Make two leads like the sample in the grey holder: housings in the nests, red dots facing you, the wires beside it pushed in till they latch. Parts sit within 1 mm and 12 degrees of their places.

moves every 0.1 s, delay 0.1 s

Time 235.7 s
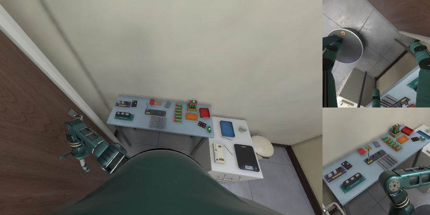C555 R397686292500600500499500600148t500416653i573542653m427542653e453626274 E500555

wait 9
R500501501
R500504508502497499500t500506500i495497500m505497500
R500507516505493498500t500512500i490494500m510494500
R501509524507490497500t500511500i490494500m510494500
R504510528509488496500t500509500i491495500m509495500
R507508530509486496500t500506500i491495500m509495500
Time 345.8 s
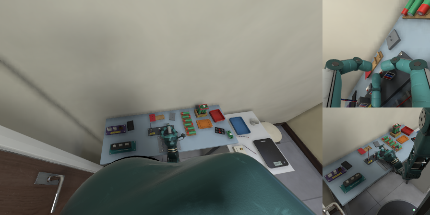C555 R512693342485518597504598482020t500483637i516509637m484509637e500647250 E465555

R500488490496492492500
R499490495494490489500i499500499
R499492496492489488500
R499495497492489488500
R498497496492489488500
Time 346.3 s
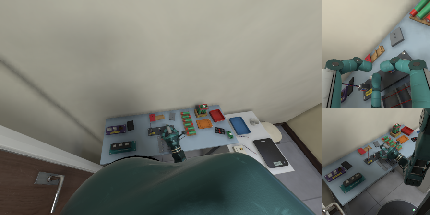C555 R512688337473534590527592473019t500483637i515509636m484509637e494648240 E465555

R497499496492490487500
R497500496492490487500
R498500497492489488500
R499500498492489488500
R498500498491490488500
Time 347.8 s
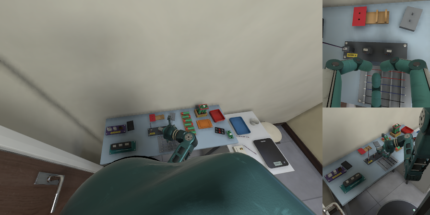C555 R508689330478588541592533479019t500483637i515509636m484509637e499648248 E465555

R497498496492490488500
R497498497492491488500
R497499497493492490500
R497499497494493492500
R498499498495495493500
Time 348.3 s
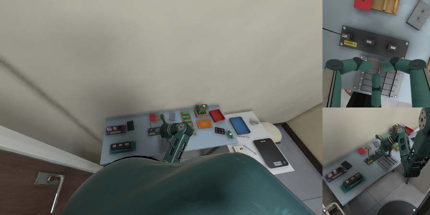C555 R507689328490596527599513490019t500483637i515509636m484509637e500647252 E465555

R499500499497497495500
R500500499
hold
hold
hold
Rt500503503i498499501m502499501
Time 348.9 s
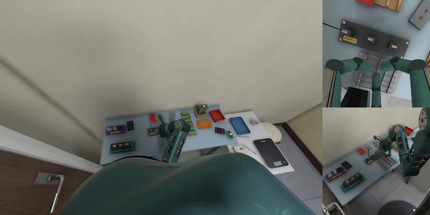C555 R507688327495597523600507493019t500483637i515509636m484509637e500647254 E465555

hold
Rt500505500i498499501m502499501
Rt500507498i498499501m502499501
Rt500507497i498499501m502499501
Rt500506498i498499501m502499501
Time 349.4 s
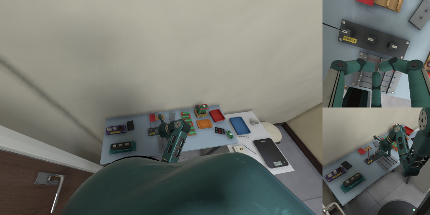C555 R507688327495597523600507493011t500490638i513507638m486508639e500647254 E465555

Rt500506498i498499501m502499501
Rt500506498i497499501m503499501
Rt500506498
Rt500506497i497499500m503499500
Rt500506497i497499500m503499500
Rt500506497i497499501m503499501
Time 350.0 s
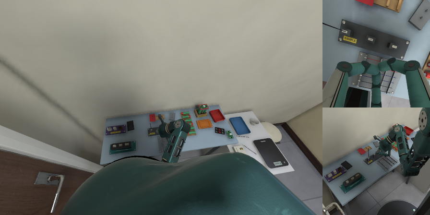C555 R507688327495597523600507493001t500498636i511506641m489506642e500647254 E465555

hold
Rt500506496
Rt500507495i497498500m503498500 B500500501
Rt500507495i497498500m503498500 B500500502
R501500500i497498500m503498500 B500500504
Rt500507495i497498500m503498500 B500500505
R502500500t500507495i497498500m503498500 B500500505
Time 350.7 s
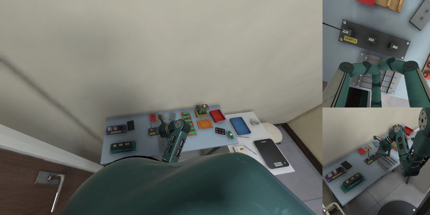C555 R507688327495597523600507493001t500499638i511506643m489506644e500647254 E465555

R503500500500501500500t500507495i497498500m503498500 B500500505
R504500500t500507495i497498500m503498500 B500500507
R504500500500501500500t500507495i497498500m503498500 B500500508
R504500500500501500500t500507495i497498500m503498500 B500500508
R505500500500502500500t500507495i497498500m503498500 B500500509
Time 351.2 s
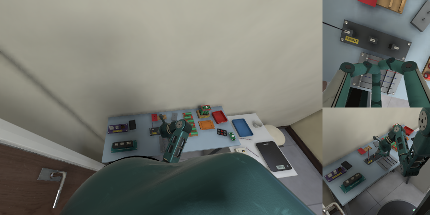C555 R509689327495597523599507492001t500500639i511506645m489506646e501647254 E465555

R506500500t500507495i497498500m503498500 B500500510
R507500499500502500500t500507495i497498500m503498500 B500500511
R507500499500502500500t500507495i497498500m503498500 B500500511
R507500499500502500500t500507495i497498500m503498500 B500500512
R508499500500502500500t500507495i497498500m503498500 B500500513
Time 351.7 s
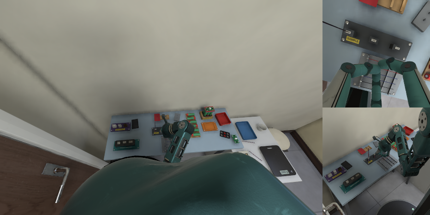C555 R512689327496597524599507489001t500501640i511506647m489507648e501647254 E465555

R508500500500503500500t500507494i497498500m503498500 B500500514
R509500499499503500500i497498500m503498500 B500500514
R510500498499503500500t500506496i497498500m503498500 B500500515
R510500499500503500500t500504499 B500500516
R510500499500503500500t500504499i497499500m502499500 B500500516
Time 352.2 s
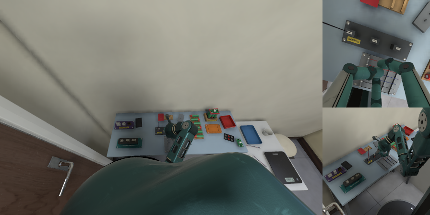C555 R517688326497597523598507483004t500508635i510506649m491505649e503646255 E465555

R511500499500503499500t500504499m501499501 B500500517
R512500498500503499500t500506494 B500500518
R512500498500503500500t500506495i499499501m500500501 B500500519
R512500498500503500500t500505495m499501501 B500500519
R513500498500504500500t500503496i500500501m499501501 B500500519
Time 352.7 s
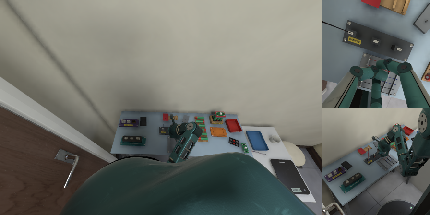C555 R524689325498597523597507477007t500517629i508504650m491505651e504646255 E465555

R513500497500504500500i501501501m499501501 B500500520
R514500497500504500500t500502498i502501502 B500500520
R513500497500504500500t500502498m499501502 B500500521
R514500496500504500500t500502498m499501501 B500500522
R514500496500504499500t500501498i501501501 B500500522
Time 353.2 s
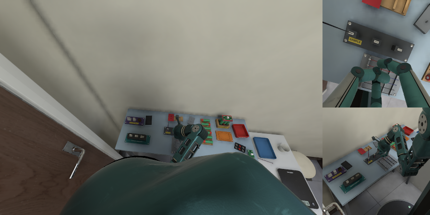C555 R531689324500597524595507470012t500520626i509505652m490506652e506646255 E465555

R515499496500504499500t500501498 B500500522
R515499495500505500500 B500500523
R515500495500505500500t500501498 B500500524
R515500495500505500500t500501498 B500500524
R516500494500505500500 B500500523
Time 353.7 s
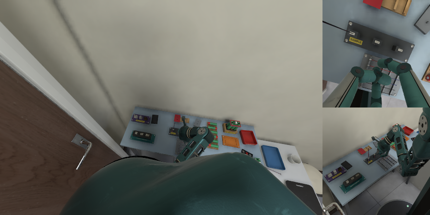C555 R539688321502597524592507463014t500522623i510506652m489506652e508646255 E465555

R516500494500505500500 B500500524
R516500494500504500500t500500501 B500500524
R515500493500504500500t500500502 B500500525
R515500493500505500500 B500500525
R515500493499505499500t500500499 B500500525
